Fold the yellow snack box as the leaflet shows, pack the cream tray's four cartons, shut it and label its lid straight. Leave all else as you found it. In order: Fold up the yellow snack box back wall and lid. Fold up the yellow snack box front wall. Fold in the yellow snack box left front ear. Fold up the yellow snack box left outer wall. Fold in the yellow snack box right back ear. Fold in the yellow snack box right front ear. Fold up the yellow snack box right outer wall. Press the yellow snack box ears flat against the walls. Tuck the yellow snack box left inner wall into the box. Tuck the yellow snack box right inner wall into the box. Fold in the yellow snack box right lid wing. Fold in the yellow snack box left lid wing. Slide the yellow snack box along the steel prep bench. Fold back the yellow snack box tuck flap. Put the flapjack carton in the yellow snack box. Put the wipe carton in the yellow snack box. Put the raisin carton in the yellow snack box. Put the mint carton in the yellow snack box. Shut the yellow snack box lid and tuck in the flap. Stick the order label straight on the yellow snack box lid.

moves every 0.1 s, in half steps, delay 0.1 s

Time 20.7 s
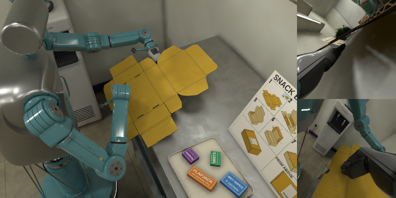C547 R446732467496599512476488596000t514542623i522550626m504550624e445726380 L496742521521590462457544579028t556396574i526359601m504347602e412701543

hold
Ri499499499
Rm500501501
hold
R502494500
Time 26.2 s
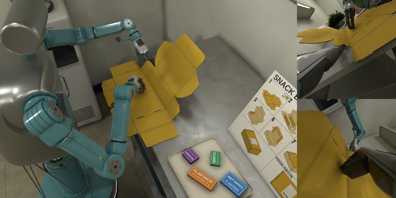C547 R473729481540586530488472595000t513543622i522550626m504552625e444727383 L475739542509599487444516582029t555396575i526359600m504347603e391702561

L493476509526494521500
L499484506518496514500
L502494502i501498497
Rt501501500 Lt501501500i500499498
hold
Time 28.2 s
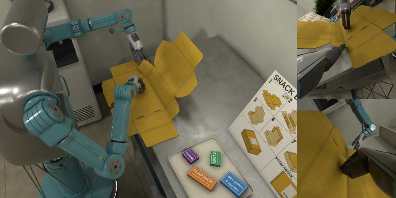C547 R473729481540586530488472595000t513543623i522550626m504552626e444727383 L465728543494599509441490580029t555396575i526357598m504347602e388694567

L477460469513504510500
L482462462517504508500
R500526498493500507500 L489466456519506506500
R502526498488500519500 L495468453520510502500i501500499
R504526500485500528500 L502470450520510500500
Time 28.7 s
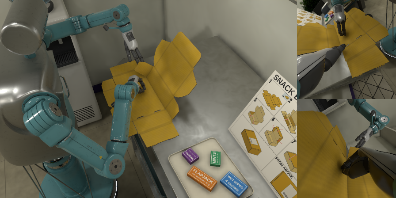C547 R473729481538587530489473595000t513543623i522550626m504552626e444727383 L460718534489596524445474580030t555396575i526356597m504347602e391689567

R504526500484502532500 L506474446518506498500i501499498
R502524500482502532500 L496486465m501499499
R502524498482500532500 L468506514494502503500i500500501m501499498
R500524500482500530500t502509497i500493497m501496498 L441522559481502506500m501499498
R498524500484500530500t504519492i498486493m501493496 L425530572475502503500m501499498
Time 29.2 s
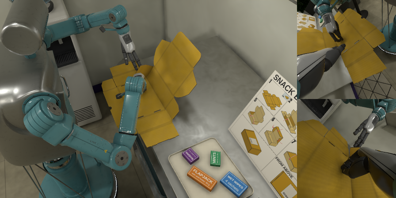C547 R474729481514597520496481598000t513544623i522551626m504552626e451723389 L456715529489595531449468580030t555396575i527355596m504347603e396687566

R496524500485500526500t505526487i497481490m501490494 L416528563474502499500m500499499e374498547
R496522496490500517500t505524488m501491495 L408526549475500493500i500499499
L417522534479500491500
Rt506521490i497483492 L454512517
Li500499499
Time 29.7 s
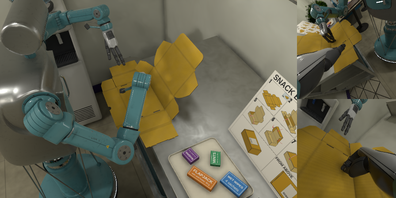C547 R474730482500599514499486599000t513549621i521548624m504551624e453720394 L434722542494599511449488585030t555396575i527355596m504346601e363686577

hold
Ri497483491
Rt505519490i498485492m500491496
R500522498t503512494i499490496m499494498 L502502502 B499500500
R504522502494498501500t502504497i500496498m499497499 L505502507 B497500498
R509522507t501496500i501501501m500501501 L507500511500498500500 B494499496
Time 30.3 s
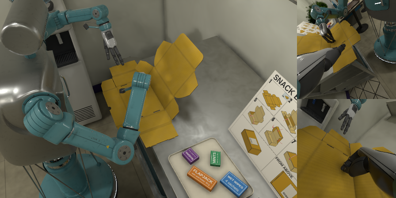C547 R474730482500599514498486599000t512549622i521547625m503551624e453720394 L434722542494599510449488585031t555396575i527355595m504346601e360685577

R515522512496498502500t500496500i500503501 L510500515 B491499495
R519520514t502505498i499498499m500499501 L512500517500496500500 B489499494
R520522520496496502500t504516493i498490495m500494498 L514502520 B487499493
R520522522t505524489i497485492m501491497 L516502522500496500500 B486498492
R520520520496496502500m501492497 L516500522 B486498492
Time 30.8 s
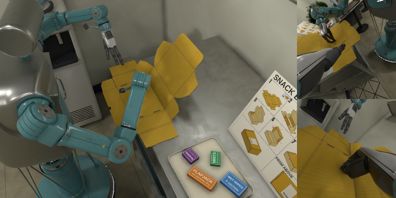C547 R473730482500599514498486599000t513547621i523545624m503551624e450718394 L434722542494599510449488585031t555396575i527355595m504346601e360685574

R520520520 L516500522500496500500 B486498492
R520522520498498504500i499488493 L514502521 B487498493
R519522518498498502500i500487493m503491496 L513502519 B488499493
R517520513496498502500 L513500515502498500500 B490499494
R511520509 L509500511 B492499496
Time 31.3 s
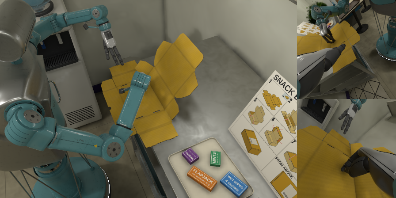C547 R473730481501599514498486599000t511551620i520544623m502552624e445715394 L433722542494599510449488585031t555396575i527355595m504346601e359686570

R506520502496498504500t507519491m502489496 L506502506500498500500 B495499498
R500520498t505514493i500491495m501491497 L504502504
Rt503506497i501496499m501494499
Rt503499500i503501501m500497500
Rt503494501i505504502m500499501
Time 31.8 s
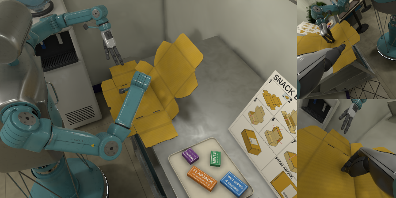C547 R473730481501599513498487599000t510550620i518545623m503553624e443713395 L433722542494599510449488585031t555396575i527355595m504346601e359686569

Rm500500502
Rt500495501i502504502
Rt500496501m500501502
hold
Rt499496501
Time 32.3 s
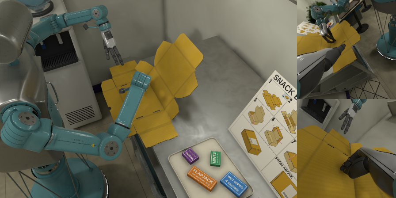C547 R473730481501599514498486599000t512548620i523546624m503552624e443713395 L433722542494599510449488585031t555396575i527355595m504346601e359686569

Ri502504502m499502502
Rt499496501
R502504500500500500500i502505502 L481508491494500496500
R502510500e502498492 L441520474483498489500
R502518500e505498488 L415528455475496484500
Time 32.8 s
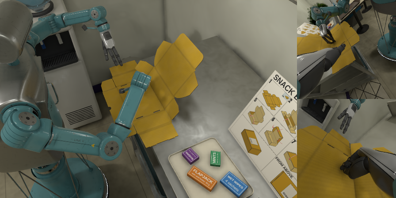C547 R474729482501599514498486599000t512547620i524548625m503551625e443713395 L431723540496600507449492585031t555396575i527355595m504346601e357686569

R500524498t499497500e503498488 L413532441473496484500
R500526498e500500492 L430536428475496486500
L451538417477496487500
L466540408479496489500
R500528498 L474540402481498489500
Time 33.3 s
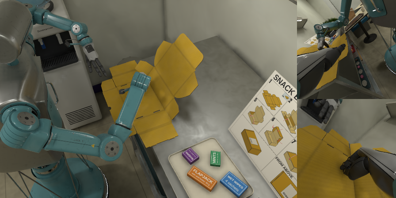C547 R474730482501599515498485599000t512545620i524548625m503551624e444712393 L413731521510599486446517582031t555396575i527355595m504346601e333670571

L478540400483498489500
Ri501503501 L480540401485498491500
L488548405486498493500
L503562414490498493500
L519572425494500496500
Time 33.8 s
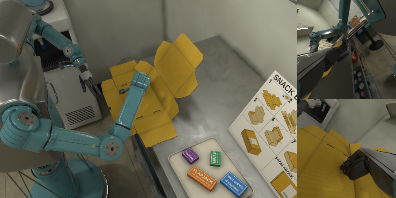C547 R474730482501599515498485599000t512545620i524547625m503550624e444712393 L408743495518595474446532578031t555396575i527355595m504346601e334681569

L532576436
Rt499498501 L541558454
Ri501503501 L549526477
L544490497
Rm499504503 L524462501498500500500
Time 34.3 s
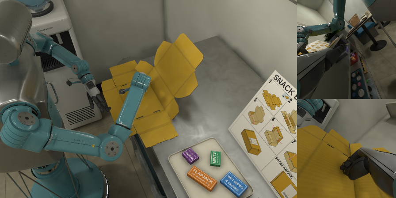C547 R474730482501599515498485599000t512545620i524547625m503550624e444712393 L417756482519594472447534578031t555396575i527355595m504346601e341706560

L510444503
Ri501502501 L508440502498500498500
L514440505
Rt499498500 L523442509
Ri500502501 L533446512m497498497
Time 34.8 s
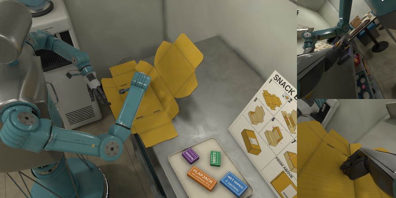C547 R474730482502599516498484599000t512545620i524547625m503550624e444712393 L420742483520594472447535578030t555396575i527355595m507349604e345703562

L541452517500498502500m496497497
L547458521504498504500m495496496
Rt499498501m499505503 L551464523508498506500m495496496
L555470523509498509500m494497496
L559480526511498511500m494498497
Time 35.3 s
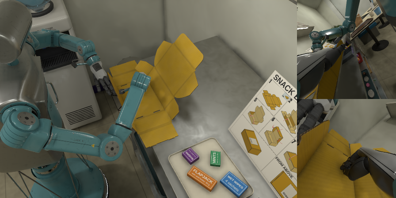C547 R474730482502599515498485599000t512544620i524547625m503550624e444712393 L430731487517596476447529579031t555396575i527355595m507347603e354702563

L560490528513498511500
L558500528517496513500m493497496
L545504521515496511500m493498497
L525504512
Lm493500499
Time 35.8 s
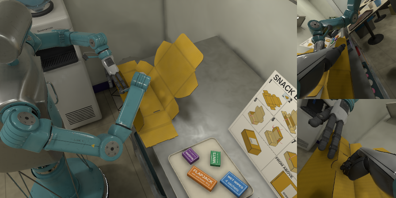C547 R474730482502599515498485599000t512544620i524547625m503550624e444712393 L442729493508599488445514582032t555396575i527355595m506345600e369701560

Lm493501500
Lm493501501
Lm493501500
Rt500498500 L506504504
Lm494501501
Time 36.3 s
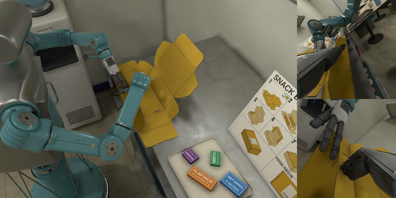C547 R474730482502599516498485599000t512544620i524547625m503550624e444712393 L442729493508599488445514582031t555396575i527355595m504345599e370701560

Lm495500500
hold
Lm495502502
Lm496502502
L488504495494498498500m496502503
L457502481485498491500m496502503
L433506486483498489500m497502503
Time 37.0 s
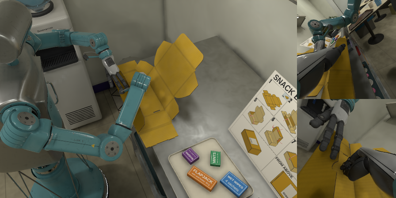C547 R474730482502599516498484599000t512544619i524547625m503550624e444712393 L441729493510599487445516582031t555396575i527355595m502345599e369701560

L425518507488498493500m499504505
L435520540496502500500m500503504
L450510569502506504500
L461498584507506508500m502500500
L465492588513506511500m503499498
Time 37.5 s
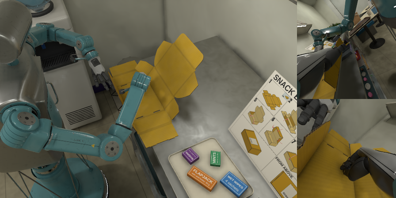C547 R474730482502599516498484599000t512544619i524547625m503550624e444712393 L424731498514597479447525581030t555396575i527355595m501348604e347693567

L466496592515506511500
L470508598517504511500
Ri500501501 L481512579513504511500m501499499
L492508540508502506500
hold
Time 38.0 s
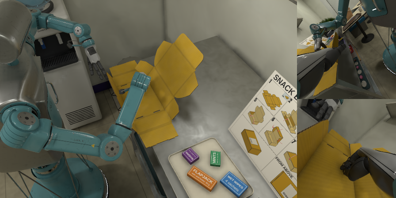C547 R474730482502599516498485599000t512544619i524547625m503550624e444712393 L415731521505599491449510585030t555396575i527355595m504347602e337677571

hold
hold
Rm499504502 L519496509506500504500
L535488518512500507500
L547478519515500509500e556538497
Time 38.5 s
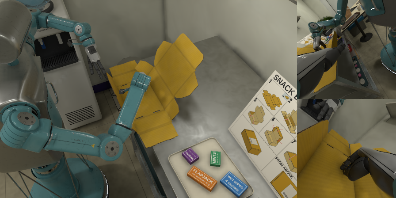C547 R473730482501599516498484599000t512544619i524548625m503550624e444712393 L416731523503600494449507586031t555396575i527355595m504347602e338678571

Rt499499501i499500500 L549472517517502511500
L554468509521506513500
L556466501525506514500
Rt500499501 L559466492525506514500m498499499
L557468481525506512500m497499499
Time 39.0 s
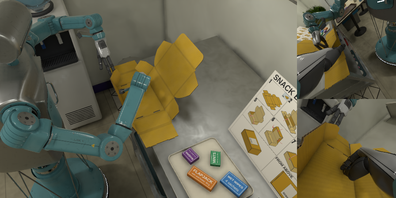C547 R473730482501599515498485599000t512544620i523547625m502550624e445712393 L428724527494599511453487587030t555396575i527355595m506347603e358688569

L550474467523504511500
Rm500503502 L543476457519502509500
L533480448516500507500m499499498
L523482443514500507500
L512490441510500505500i499501501m500499499
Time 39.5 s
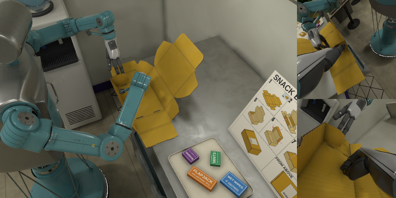C547 R473730482501599515498485599000t512544620i523547625m503550624e445712393 L439716519485594530458466584030t555396575i527355596m503347602e383688560

R502528496498500502500 L503496450504500502500m501500500
R502528494508500502500e493512478 L498506504496500500500
R502528492518502503500 L494514564490500495500
R500528492524502503500 L477526589483498491500i501500499
R500528492524500503500 L455536579475498488500i501500500
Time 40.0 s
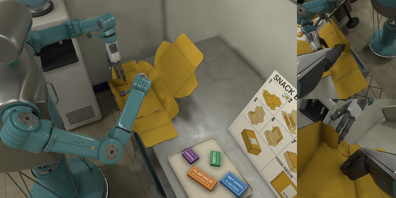C547 R473730482500597523498477597000t512544620i523548625m503551624e444713389 L439715515484593532458464583030t555396575i526356597m504347602e386688559

R500526496514500501500 L441542553471492484500
Rt501509497i499494497m500499500 L434540528469486482500
Rt503519492i498487494m501495498 L436536504473480482500
Rt504523490i497484492m501493497 L441534488477474483500
R502526498496500502500t505522490i499484492 L443532479477472483500
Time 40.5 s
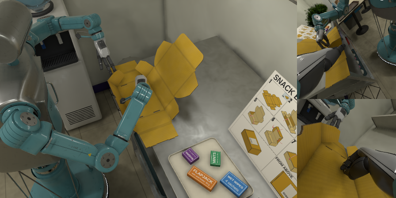C547 R473730482500593536499464593000t512547620i521547624m503551624e440718386 L425725526497600507447492584030t555396575i527356597m504347602e351686570

Rm502492496 L445532479477472483500
Rt508521490i501485492m502491496 L445536479477474483500
L449546477477474483500
L469568480483478485500
Ri500485492 L491588483489484489500
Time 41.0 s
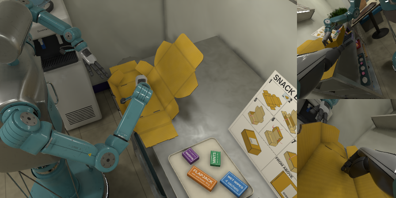C547 R474730482501593536499464593000t511549620i520546624m502552625e440718386 L410734519513599489428517568030t555396575i527356597m504347602e330661570

Rt505513494i500490495m502493497 L519580489
Rt504506498i501495499m502496499 L540556496
Rt502498501i501500501m502498500 L554528503
Rt500492502i498505502m501500501 L554504509e522548495
Rt500493502m501499500 L539480514498504498500e516510501
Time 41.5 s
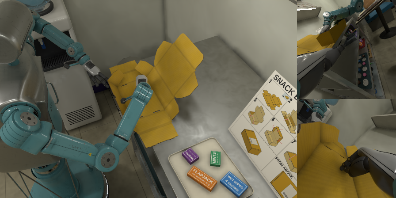C547 R474730482501593536499464593000t513551620i524546624m502553625e440717386 L416751517519597485425524561030t555396575i527356597m504347602e333679570

Rt500494501 L523462519496506496500
Rt500494501i501502501 L519452521498508496500m499500501
Ri501503501 L521450517498510498500
Rt499494501i502503501 L527452516498512498500m498499499
L533456512498514500500
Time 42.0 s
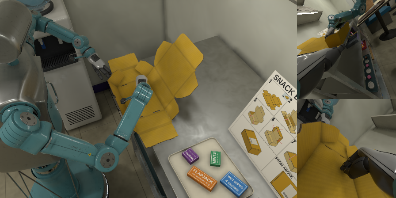C547 R474730482501593536499464593000t513548619i523546624m503553625e440717386 L422742521520596482429526566029t555396575i527356597m505347603e335678570

L540458506500516502500m499499498
R496524498 L544462501502518502500i499499498
Ri502505502 L546466495506518504500i499498498
L549470491508518506500i499498497m500497496
Rt498495502 L551472485509518509500i499498497
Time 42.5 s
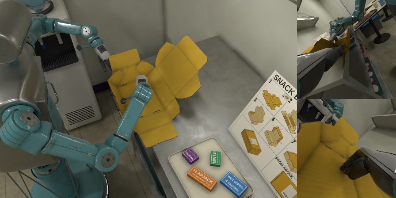C547 R474730482501593536499464593000t512547619i523546624m503553625e440717386 L432731522515597481440524576027t555396575i527358598m504350605e344686570

Rt498495501 L551474483513518511500m500495494
L547472479519516513500i500499500
L541474478523514513500m500495495
L525484485517508509500i501501501m499495495
L508498494506500502500m499494494
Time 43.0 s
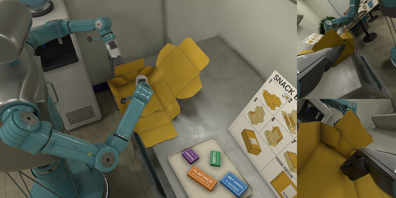C547 R474730482501593536499464593000t511544619i523547625m503553625e440717386 L443724519503600494451507587029t555396575i526355596m505349604e366691566

Rt501504500i501500500m500497500 L486516507490492493500m498494493
Rt503514495i499493497m501493497 L465530516477486487500
Rt505524490i498486493m501490495 L445542523475478486500m499498498
Ri496487493m501490495 L431544522479474487500m501500500
Rt504520491i498487493 L421542511487476489500m501498496
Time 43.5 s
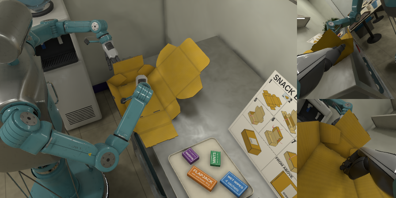C547 R474730482500593536499464593000t512548619i523546624m503553625e440717386 L438728521510598484445519581030t555396575i527357596m503345601e354691568

Ri502487493 L416538501492480494500m501499497
R502518496t508520491m503489495 L408520492496488498500m501500500
R502510496 L408492490m501502503
R500504498t507517492i502488494m503490495 L438450500
R500498494496498502500t505509496i502494498m501492497 L479414513e473406486
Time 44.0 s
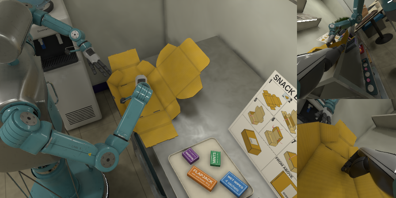C547 R474730482500593535499465593000t510550620i519545623m503554626e440717386 L415733520519596480435528571030t555396575i527357596m504345600e331665571

R510496469490496501500t504502499i504499500m501495498 L518404527502506502500
R524498441484492499500t503494502i505504502m500497500 L544414539502512504500
R530498428480490499500m501498499 L561424550504516504500
R533500426478490499500t501495501 L571432556504516504500e561648516
R531500426478490499500 L574438561506514504500e602658504
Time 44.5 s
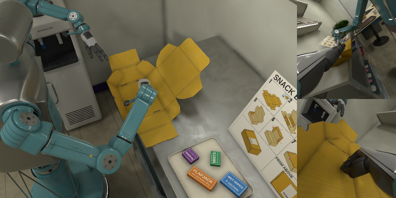C547 R478729471499597526494474596000t512548621i523547625m503554627e444713381 L419711528516597481440525576030t555396575i527357596m505346602e331660570

R528500430480492501500 L571444554506514504500e623608495
R519502453488496501500 L546464531506510504500
L517486509
R500502498498498500500m500498500
hold
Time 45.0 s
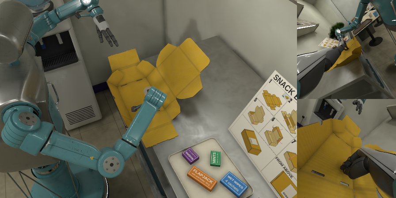C547 R483729457498599513489487599000t512546620i523548625m504554626e448708375 L432700539511598483447521582030t555396575i527357596m505346602e351683571

R500502502t501498501
hold
hold
Rm500499499 L500500498
hold
hold
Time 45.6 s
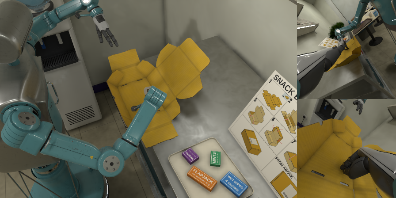C547 R483729457498599512488488599000t512545621i524549625m503553626e448708376 L432700539511598483447520582030t555396575i527357596m505346602e351683571

hold
Rt501499501 Lt503502501i499501503
Lt519519511i498509510m500507507
Rm500498500 Lt522547529i496518517m500521516
Ri499500500 Lt501576544i495532524m499532519
Lt458592541i496525517m499532515
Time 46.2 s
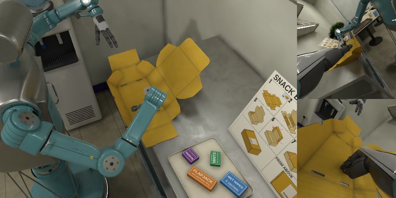C547 R483729457498599512488488599000t512546621i524549625m503552626e448708376 L432700538511598483447520582043t576422592i524369609m505360613e351683571

Lt445574524m500524509
Lt453544506i499510504m500517504
Lt476521497
Lt488509497
Rm501499499
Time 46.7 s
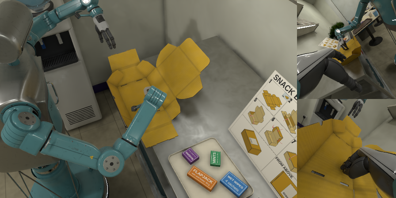C547 R483729457498599512488488598000t512545621i523549625m503552626e448708376 L432700538511598483447520582096t519509624i521394624m504393625e351683571

L507490480502496502500t497492501i500510502m500506500
L523468443504492504500t499485501i500516501m500511500
L535452416508488506500t500484501i500516501m500512500
L540448406508486506500t500488500i500512500m500512500
L544458404508484506500i500505500m500512500
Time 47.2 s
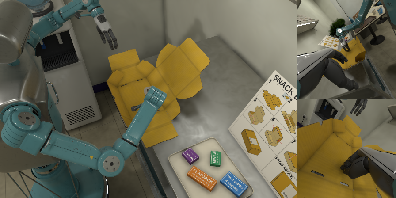C547 R483729457498599512488488599000t512545621i523549625m504553626e448708376 L437693526508599487441515580074t515497624i521410625m504405625e359684570

L548474403508486506500t500493500i500505500m500512500
L552494403508486504500i500505500m500505500
L556516405506488504500t500499500i500501500
L558532409506488504500t500493500i500505500m500502500
L557540411506488504500t500499500i500501500
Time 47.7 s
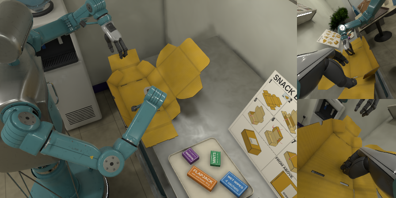C547 R483729457498599512488488599000t512545621i523549625m504553626e448708376 L450691501504600495431506572059t515490624i521417625m504416625e385683561

L557544415506490504500t500494500i500505500
L553552421504490502500t500502500i500499500
L546564435504492502500
Ri501500500m500499500 L533578454502494502500
L522586471t500501500
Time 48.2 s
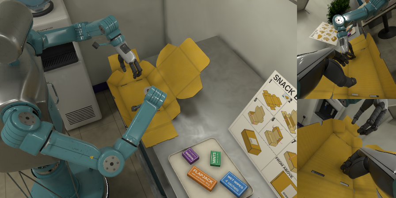C547 R483729457498599512488488599000t512545621i523549625m504553626e448708376 L464704481500600500425500566054t515488624i521419625m504418625e402686547

L513592485
L508586493
L506574494
R502482494 L504558494e488520497
R507444482 L502542492
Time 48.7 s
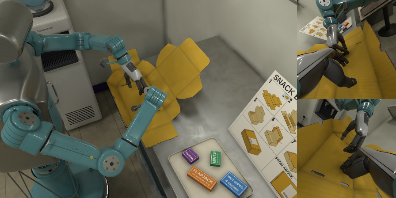C547 R483729457498599512488488599000t512545621i524549625m504553626e448708376 L467725478499600500425500566055t515488624i521418625m504418625e400697542

R514424463498502500500 L502534494
R522434439494502500500i499500500 L502532494
R529458422490502499500 L500530496
R535478414488504499500 L500532498
R538488410488504499500m500498499
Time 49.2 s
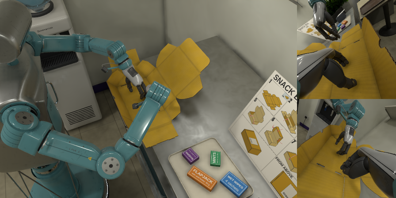C547 R488714442499600507490493599000t512545621i523549625m504553626e451700370 L468729476501600500425501566056t514491624i521421625m504420625e400699541

R536490408488504499500 Lt501496501i501496501m500498501
R536490408488504501500 Lt501495501m500497501
R536490408488504501500 Li501495501
R536490410488504499500t501499500 Lt501494501i501494501m500497501
R538490410488504499500 Lt501494500m500497501
